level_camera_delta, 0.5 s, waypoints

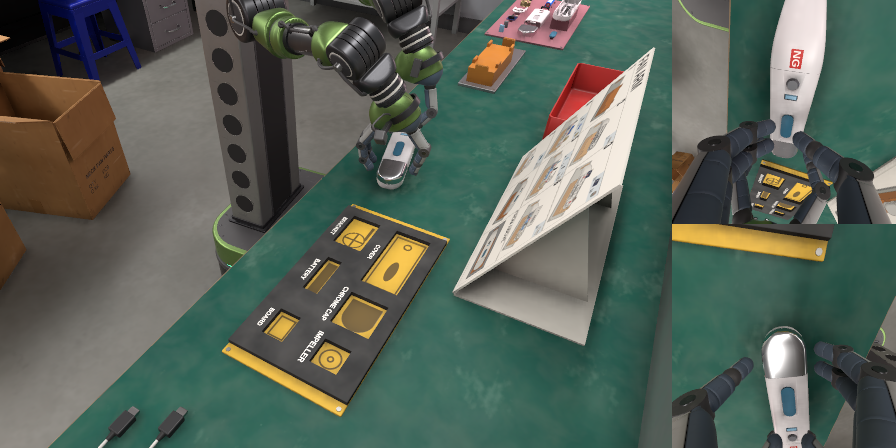R 104 561 812, 3 99 10, -95 0 32, 66, tips 0 -42 145, 12 41 146, -12 41 146. L 128 521 882, -20 95 -23, 95 12 -30, 19, tips 0 18 146, 12 -18 147, -12 -18 147. Base. Camera 603, 0 66 75, 100 0 0

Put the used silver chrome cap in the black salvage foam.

R500509501500500500500t500500500i500500500m500500500 L500518500500500500487t500498500i500502499m500502499 B500500500
